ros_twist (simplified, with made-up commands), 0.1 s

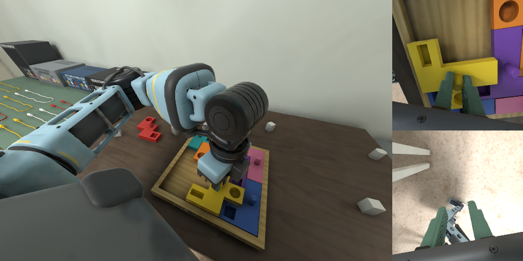R 169 -505 110, 1 1 -100, -79 -62 -1, 33. L 385 116 60, 0 0 -100, 99 -11 0, 15. Base. Head 40 40. Camera 222 55 371, 58 49 -65, 64 -77 0

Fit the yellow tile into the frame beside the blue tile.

right_twist: {linear: {x: 0.000, y: 0.000, z: 0.000}, angular: {x: 0.00, y: 0.00, z: 0.00}}
right_gripper: {position: 0.033}
left_twist: {linear: {x: -0.001, y: 0.001, z: -0.050}, angular: {x: 0.00, y: 0.00, z: 0.00}}
left_gripper: {position: 0.000}
cmd_vel: {linear: {x: 0.000, y: 0.000}, angular: {z: 0.00}}
head: {pan: 0.00, tilt: 0.00}
